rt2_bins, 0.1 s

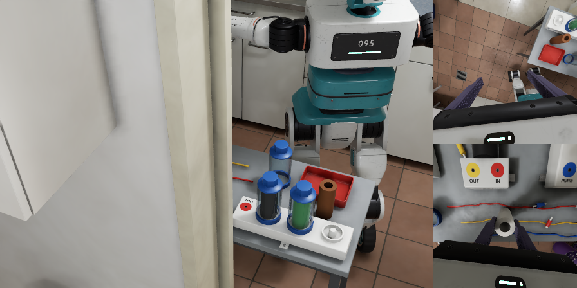R 193 -537 100, 0 0 -100, -56 -83 0, 49. L 373 233 400, 0 0 -100, 0 -100 0, 128. Base. Camera 1590 -475 1248, -77 0 -64, 3 100 -3

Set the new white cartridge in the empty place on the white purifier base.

0 128 128 137 128 128 126 193 128 128 128 128 128 128 0 128 128 128
